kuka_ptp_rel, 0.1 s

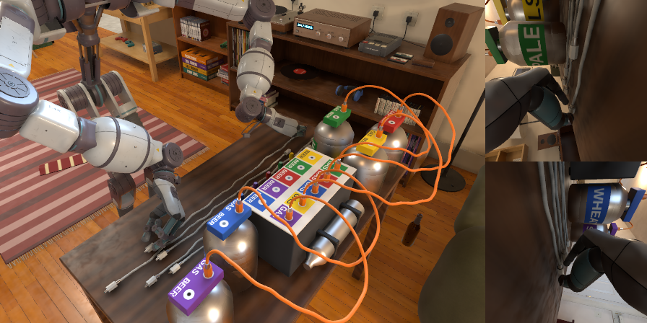R joints 104 33 -130 104 20 -101 78, 669 -310 27, 3 -84 -54, 100 -1 8, 12, tips 21 34 153, 24 80 155, 9 54 93. L joints 90 51 -111 103 3 -92 62, 679 430 27, 4 84 -54, -100 0 -7, 12, tips 21 -35 153, 24 -80 155, 9 -54 92. Torso joints 479. Base. Camera 1249 -584 781, -51 59 -63, 76 65 -1

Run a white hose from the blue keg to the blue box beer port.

R: PTP_REL {A1 -0.04, A2 0.06, A3 0.00, A4 0.17, A5 0.00, A6 -0.27, A7 0.07}
R: GRIP(11.6)
R: SET_thumb({thumb_x 0.0, thumb_y -3.1, thumb_z 0.0})
L: PTP_REL {A1 -0.05, A2 -0.01, A3 0.01, A4 -0.10, A5 -0.04, A6 0.08, A7 0.03}
L: GRIP(0.0)
L: SET_thumb({thumb_x 1.1, thumb_y -11.3, thumb_z -2.9})
L: SET_index({index_x 2.2, index_y 10.9, index_z -3.0})
L: SET_middle({middle_x 0.0, middle_y 0.0, middle_z -1.3})
